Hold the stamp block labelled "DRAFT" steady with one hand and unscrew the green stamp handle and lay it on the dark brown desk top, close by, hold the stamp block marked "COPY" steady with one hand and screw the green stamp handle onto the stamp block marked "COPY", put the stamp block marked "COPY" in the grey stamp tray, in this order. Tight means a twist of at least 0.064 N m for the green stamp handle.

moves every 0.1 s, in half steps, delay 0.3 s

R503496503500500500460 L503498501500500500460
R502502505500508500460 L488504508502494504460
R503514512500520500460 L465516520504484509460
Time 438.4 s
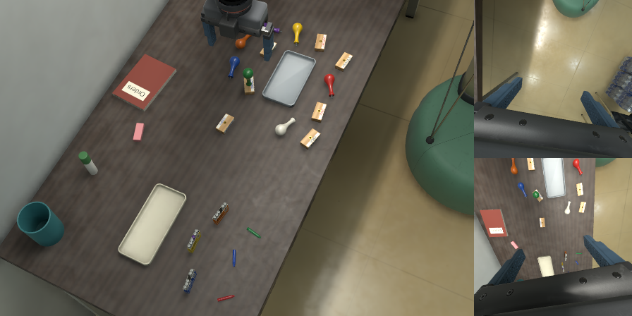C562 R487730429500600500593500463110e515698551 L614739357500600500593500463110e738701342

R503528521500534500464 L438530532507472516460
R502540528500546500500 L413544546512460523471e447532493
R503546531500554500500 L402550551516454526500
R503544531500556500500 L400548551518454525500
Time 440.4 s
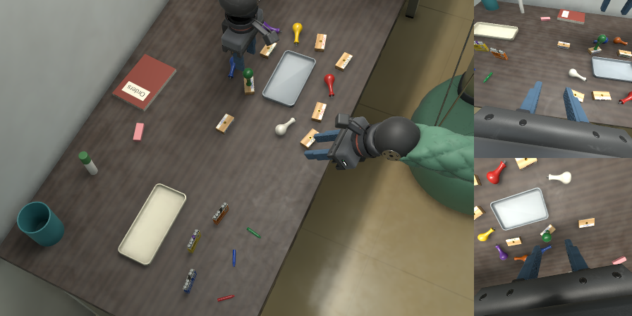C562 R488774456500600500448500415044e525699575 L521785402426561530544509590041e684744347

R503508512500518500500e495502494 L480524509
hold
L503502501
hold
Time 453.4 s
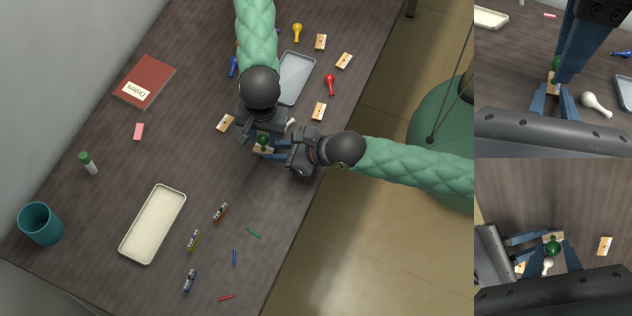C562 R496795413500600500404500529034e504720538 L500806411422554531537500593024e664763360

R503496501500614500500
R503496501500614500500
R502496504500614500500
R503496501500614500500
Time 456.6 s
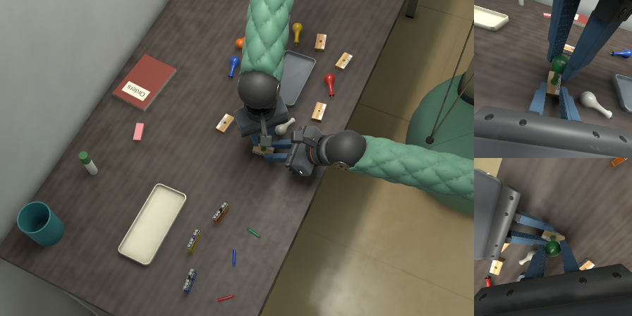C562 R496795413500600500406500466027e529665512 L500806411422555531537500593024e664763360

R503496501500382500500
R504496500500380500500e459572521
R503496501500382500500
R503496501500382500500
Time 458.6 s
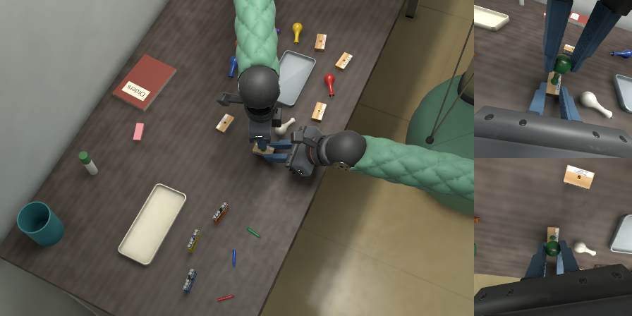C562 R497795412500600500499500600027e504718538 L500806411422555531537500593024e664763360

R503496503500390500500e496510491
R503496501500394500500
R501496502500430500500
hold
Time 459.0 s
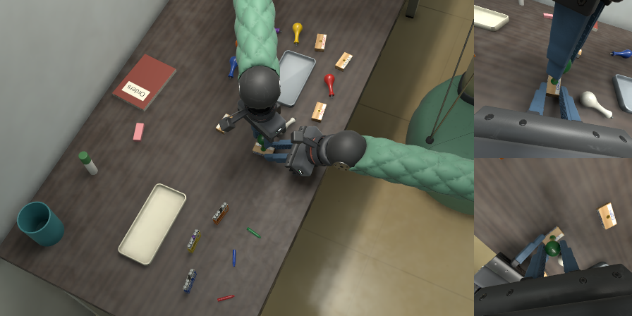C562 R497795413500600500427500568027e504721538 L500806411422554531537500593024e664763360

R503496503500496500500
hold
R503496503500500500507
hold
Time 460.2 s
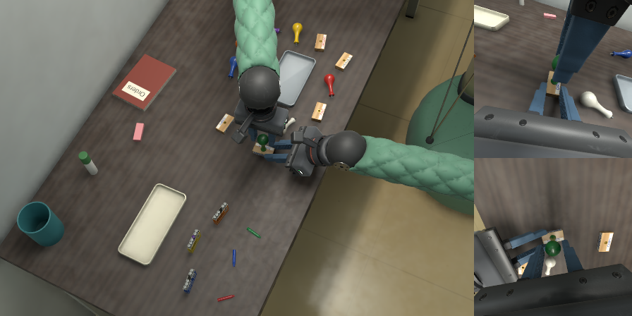C562 R497795413500600500410500544034e503723538 L500806411422554531537500593024e664763360

R503496501500610500500
R503494501500608500500
R503496503500606500500
R503496503500610500500
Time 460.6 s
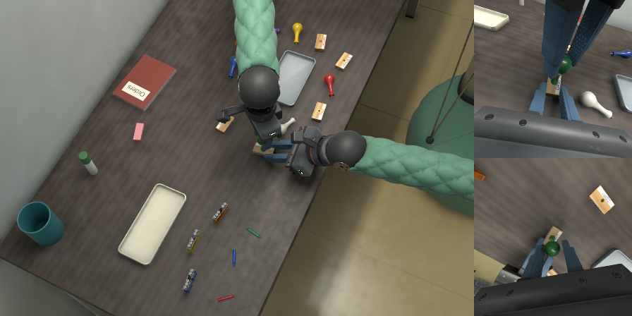C562 R496795413500600500469500595034e504721538 L500806411422554531537500593024e664763360

R503496501500614500500e506464480
R503496501500612500500
R503494503500612500500
R502496504500616500500
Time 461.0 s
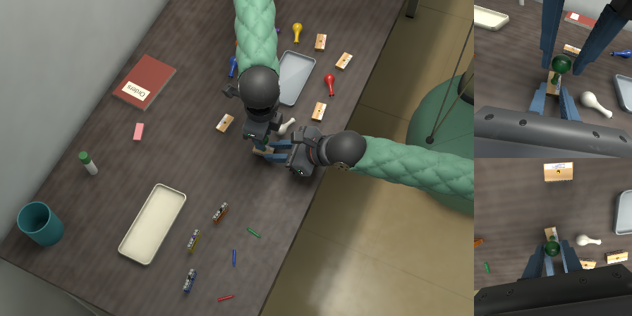C562 R497795413500600500547500588034e504717537 L500806411422555531537500593024e664763360

R501496502500612500500
R503496501500612500500
R503496501500612500500
R503496503500616500500
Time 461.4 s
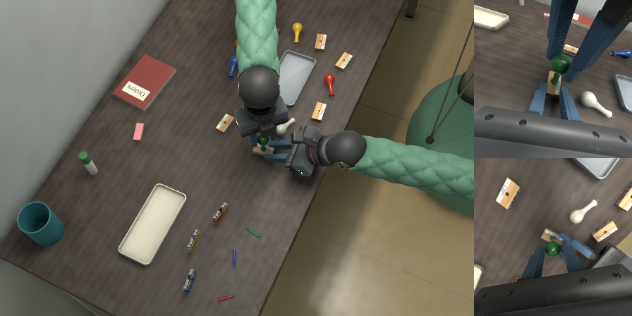C562 R496795413500600500597500523034e506711536 L500806411422555531537500593024e664763360

R503494503500612500500
R502496504500614500500
R501496502500614500500e512456468
R503496501500616500500
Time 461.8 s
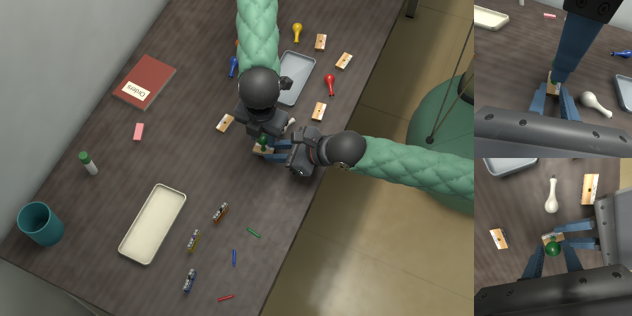C562 R497795413500600500582500443034e508704534 L500806411422554531537500593024e664763360

R503494501500614500500
R503496503500614500500
R503494501498616501500e521452458
R503496501500616500500
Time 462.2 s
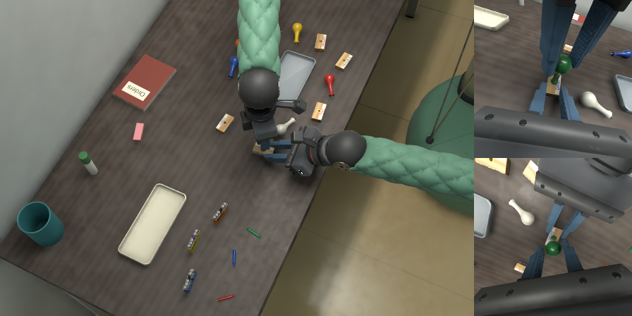C562 R497795413500600500512500401034e511694531 L500806411422554531537500593024e664763360

R503494501500618500500
R503496501500620500500e530448445
R503496501500598500491
R503496501501552502500
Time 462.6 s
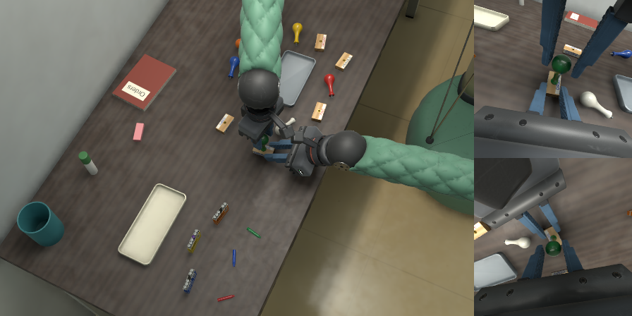C562 R497795413500600500441500419034e517683525 L500806411422554531537500593024e664763360

R502496504
hold
R503496501500478500500
R503496501500432500497
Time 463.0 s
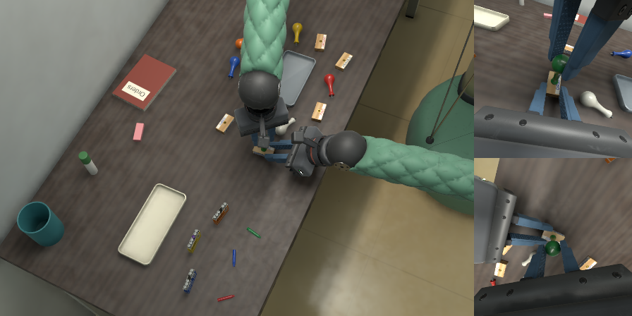C562 R497795412500600500404500473027e523672518 L500806411422554531537500593024e664763360

R503496501500396500500e455570527
R502496504500380500500e456574529
R503496503500382500500
R504496500500384500500e465566516
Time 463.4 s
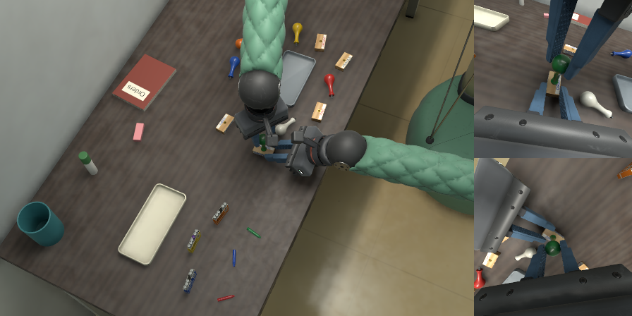C562 R496795413500600500418500443027e521676521 L500806411422555531537500593024e664763360

R504496500500388500500
R503496501500388500500
R503496503502386499500
R503496503502384499500e480548500
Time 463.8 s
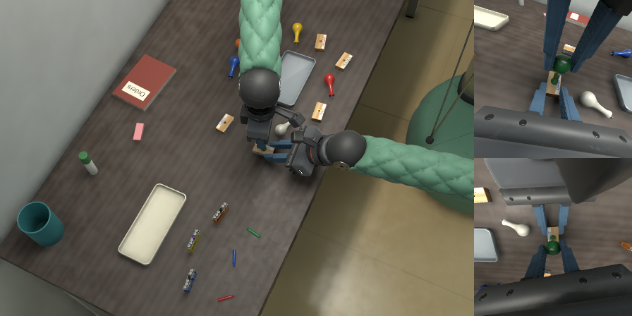C562 R496795413499600500491500400027e514689529 L500806411422554531537500593024e664763360

R503496503500386500500
R503496503499384498500
R503496503500388500500
R503496501500388500500
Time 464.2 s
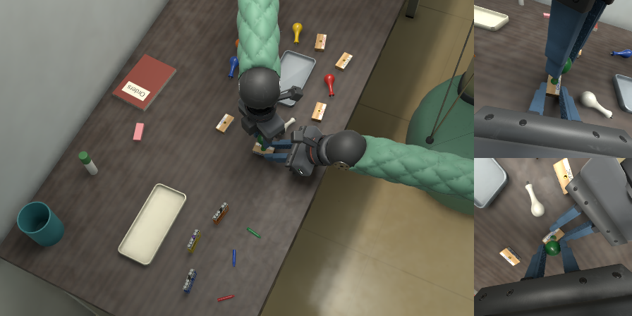C562 R496795413499600500569500427027e509700533 L500806411422555531537500593024e664763360

R503496501502386499500
R503496503502386499500
R503496503500388500500
R503496503500388500500e489532494
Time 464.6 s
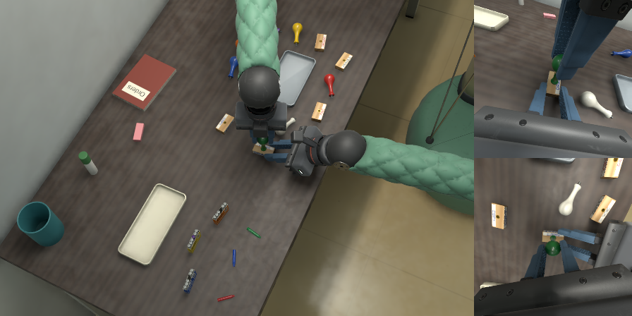C562 R496795412500600500600500503027e507709536 L500806411422555531537500593024e664763360

R503496503500388500500e487544495
R502496504500392500500
R502496504500390500500
R503496503500392500500
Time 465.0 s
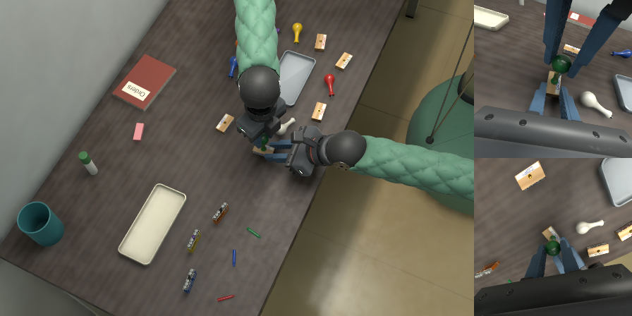C562 R497795412500600500565500576027e505715537 L500806411422555531537500593024e664763360

R503496501500394500500
R503496501500392500500
R503496503500392500500e496508491
R503496503500388500500
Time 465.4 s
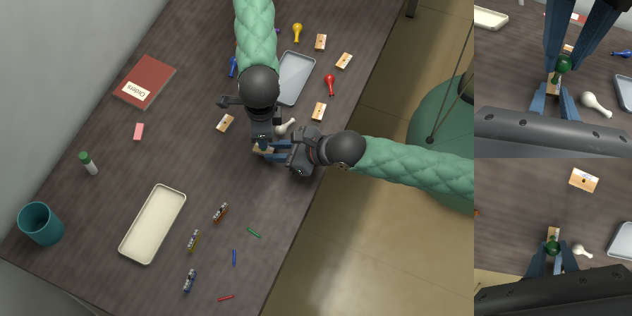C562 R497795413500600500490500599027e504721538 L500806411422554531537500593024e664763360

R502496504500392500500
R503496501500396500500
R503496501500428500500
R503496501498470501500
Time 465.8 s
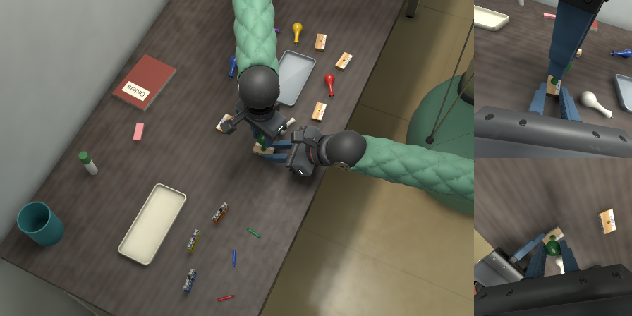C562 R497795413500600500421500561027e503723538 L500806411422555531537500593024e664763360

hold
R503496503500500500500
R503496503500500500507
hold
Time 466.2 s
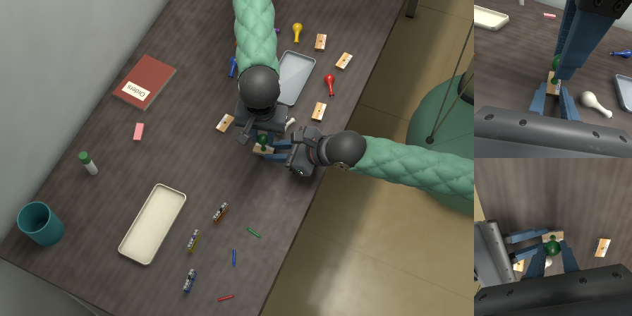C562 R496795413500600500403500523027e503724538 L500806411422555531537500593024e664763360

hold
hold
R501496502500504500500
R501496502500536500500
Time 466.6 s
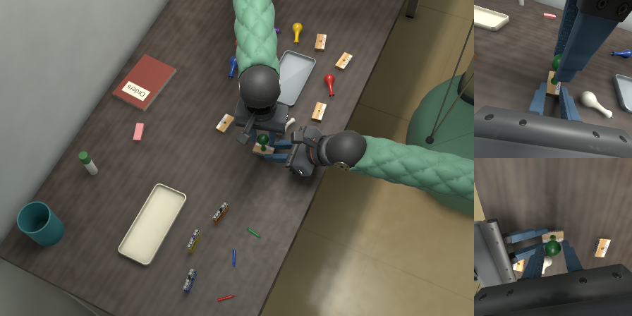C562 R497795413500600500403500523034e503724539 L500806411422554531537500593024e664763360

R503496501500578500500e500490485
R503496501500604500500
R503496503500608500500
R503494503500610500500
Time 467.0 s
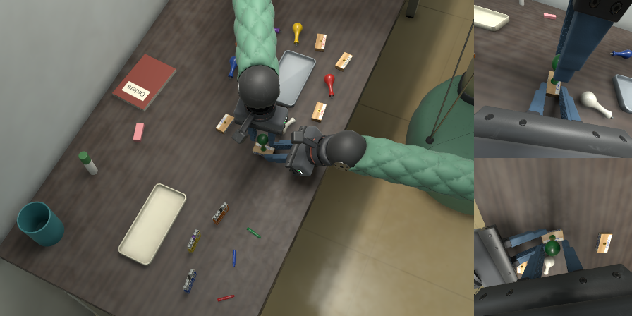C562 R496795413500600500409500541034e503724539 L500806411422554531537500593024e664763360

R503494503500610500500
R503496501500608500500e500486485
R503498501500610500500
R501498502500610500500
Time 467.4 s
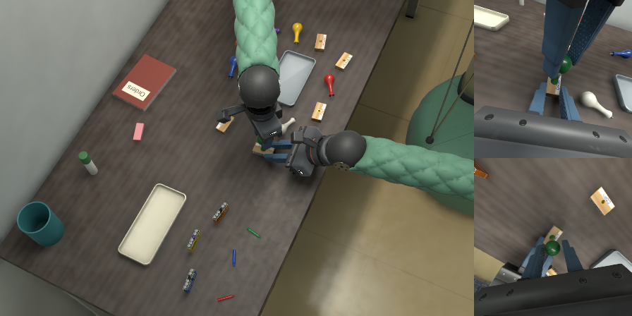C562 R497795413500600500465500594034e503722538 L500806411422554531537500593024e664763360

R502496504500608500500
R503494503500610500500
R503494503500608500500
R503496501500608500500e509454476
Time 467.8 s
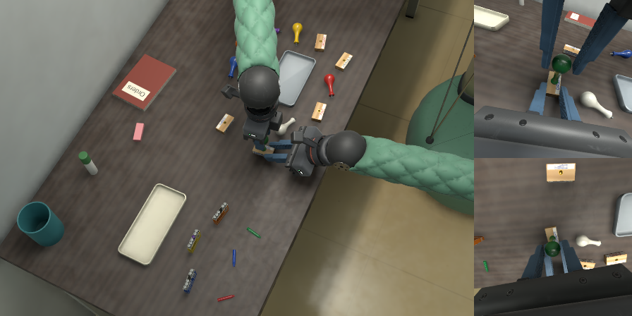C562 R496795413500600500544500590034e504720538 L500806411422554531537500593024e664763360

R503496501500610500500e512442473
R503494501500610500500
R502494504500614500500
R502498504500616500500
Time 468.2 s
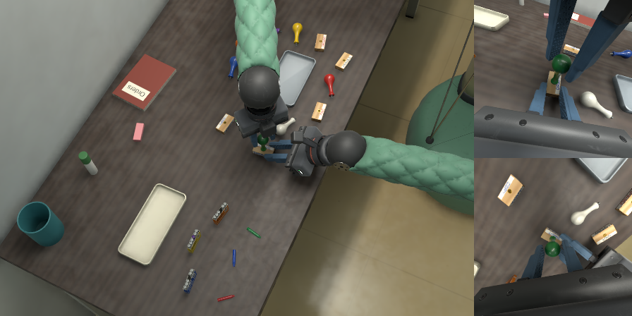C562 R496795413500600500595500530034e505715537 L500806411422554531537500593024e664763360

R503496501500612500500
R503494501500614500500
R503496503500612500500e512460473
R503496501498612501500
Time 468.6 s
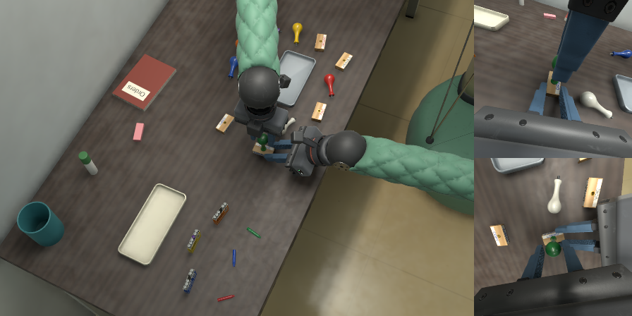C562 R496795413500600500586500449034e507706535 L500806411422554531537500593024e664763360

R503496501500616500500
R501496502500614500500
R503494501500614500500e517454464
R503494503500618500500
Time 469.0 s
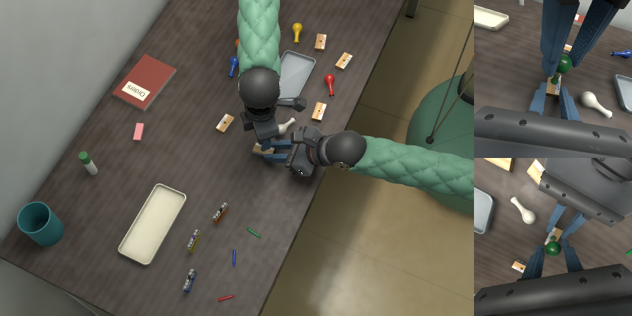C562 R497795413500600500518500402034e510697532 L500806411422554531537500593024e664763360

R503494503500618500500
R503496501500618500500e526450451
R503496501498608501491
R503496501501566502500
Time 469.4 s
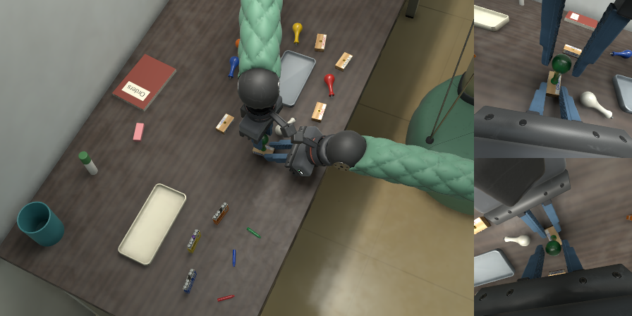C562 R496795413500600500438500422034e515686527 L500806411422554531537500593024e664763360

R502496504500524500500
hold
R501496502500488500500
R503496501501446502497
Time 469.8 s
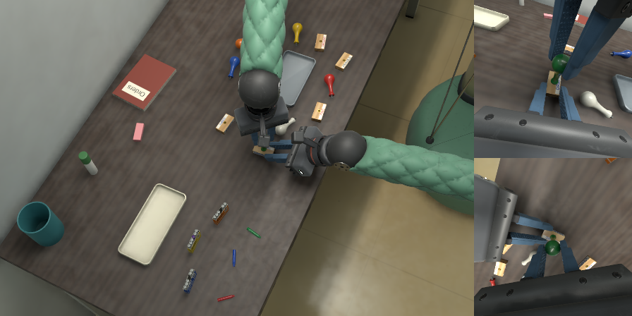C562 R497795413500600500404500473027e521675521 L500806411422554531537500593024e664763360

R504496500500402500500e462560517
R503496501500382500500
R503496501500380500500
R503496503500384500500
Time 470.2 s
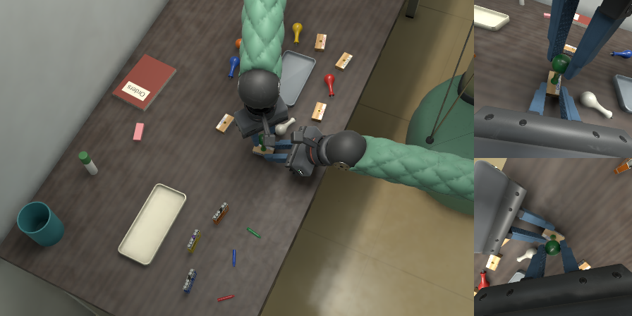C562 R496795413500600500414500449027e520678522 L500806411422555531537500593024e664763360

R503496503500384500500e472560510
R503496503500386500500
R504496500500388500500
R503496501500386500500
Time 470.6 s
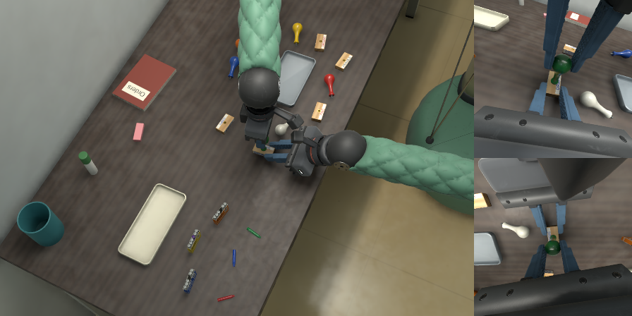C562 R496795413500600500485500401027e513691530 L500806411422554531537500593024e664763360

R503496503500384500500
R503496503502384499500
R503496503502386499500
R503496503500386500500
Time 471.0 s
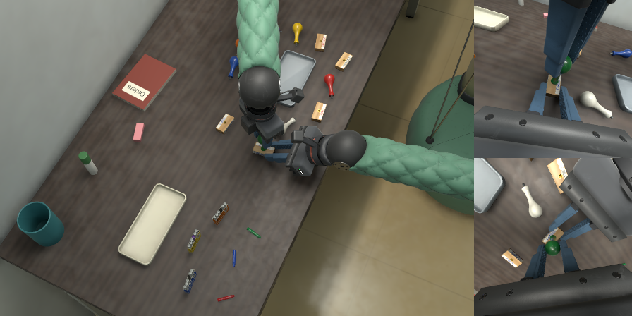C562 R496794412499600500563500423027e509701534 L500806411422555531537501593024e664763360

R503496503500384500500
R503496503500386500500
R502496504500388500500
R502496504500386500500e488544497
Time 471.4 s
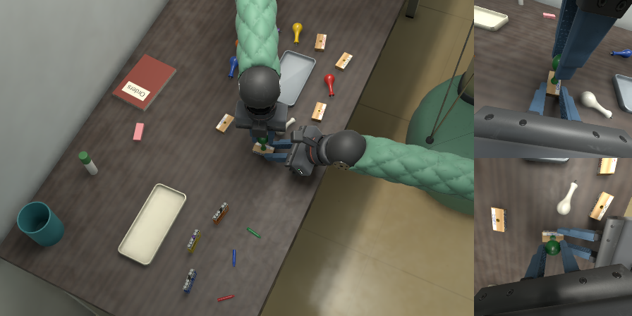C562 R496794413500600500600500497027e506709536 L500806411422555531537500593024e664763360

R501496502500388500500e488542492
R501496502500392500500
R503496501501392502500
R503496503501390502500
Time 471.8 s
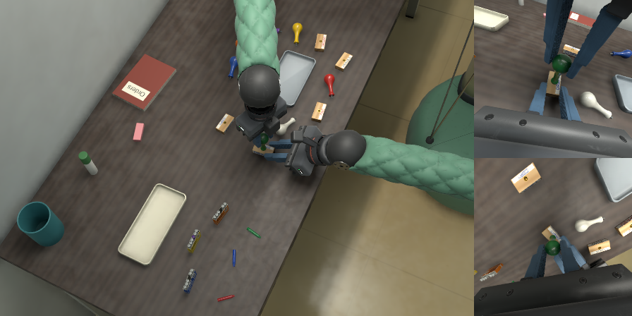C562 R497794413500600499569500572027e504717538 L500806411422555531537500593024e664763360

R503496503500392500500
R502496504500390500500e497508488
R501496502501390502500
R501496502501392502500
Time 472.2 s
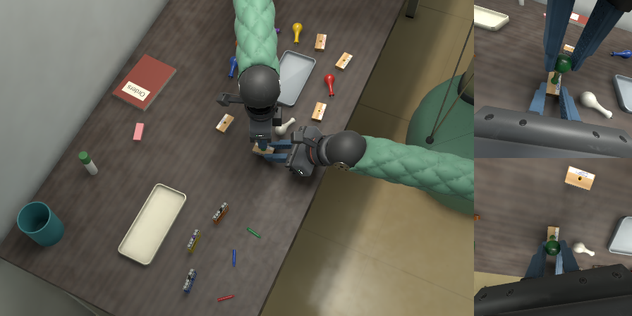C562 R497794413500600500506500600027e504721538 L500806411422554531537500593024e664763360

R503496501500392500500
R503496501500392500500
R503496501500416500500
R503496501500458500500e497502488
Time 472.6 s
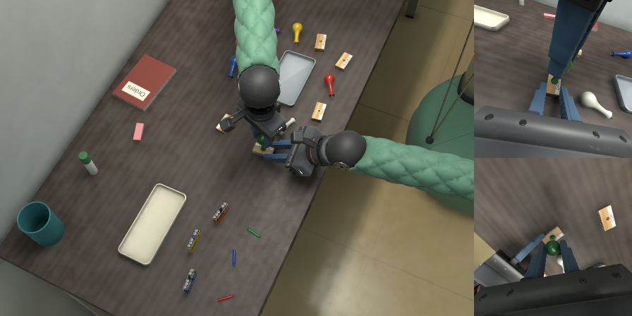C562 R496794413500600500425500566027e503723538 L500806411422554531537500593024e664763360

R503496501500488500500
hold
hold
R503496503500502500507
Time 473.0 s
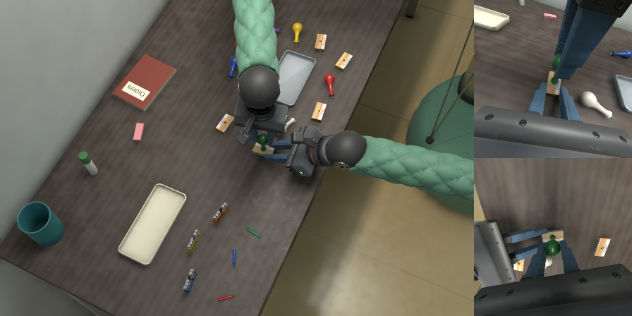C562 R496794413500600500403500523027e503725538 L500806411422554531537500593024e664763360

hold
hold
hold
hold
hold
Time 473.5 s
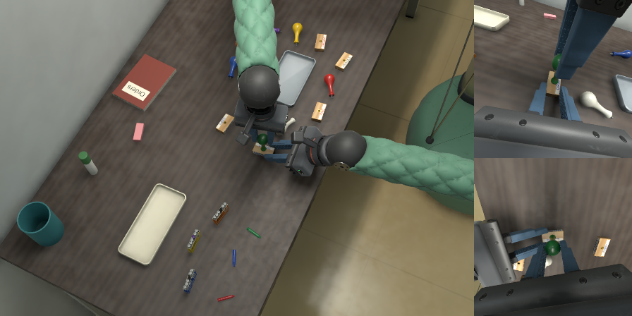C562 R496794413500600500403500523027e503725538 L500806411422554531537500593024e664763360

R503496501500524500500
R503496501500566500500
R501494502500596500500
R501496502500606500500
R503496501498608501500
